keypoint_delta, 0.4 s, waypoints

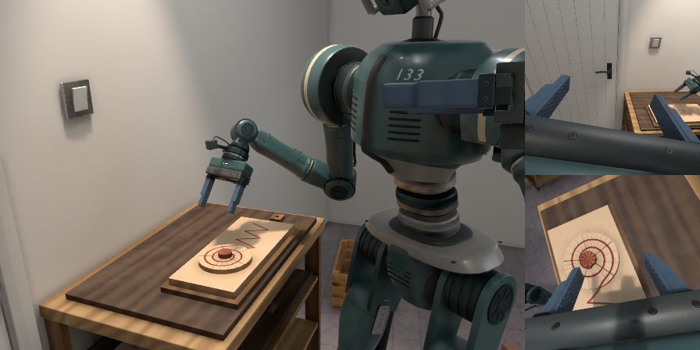R -131 425 1080, -35 79 -50, -83 -1 56, 84. L 139 71 438, -89 7 45, 45 21 87, 110. Base. Camera 591, -1 31 95, 100 3 0

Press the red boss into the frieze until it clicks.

R500500502505500496495500503 L500500500
